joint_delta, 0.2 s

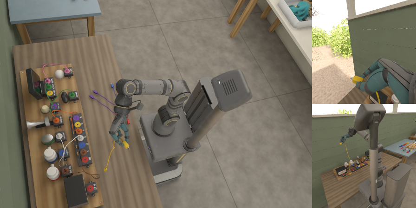R joints 0 -6 2 74 49 81 4, 386 187 572, -26 67 -69, 93 36 0, 3, tips 13 28 104, 13 50 105, 5 38 53. Torso joints 579. Base. Camera 539 504 1556, -29 -40 -87, -93 31 17

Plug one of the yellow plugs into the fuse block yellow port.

R513450468590478552354497t502516494i503486495m500500500 B500500500
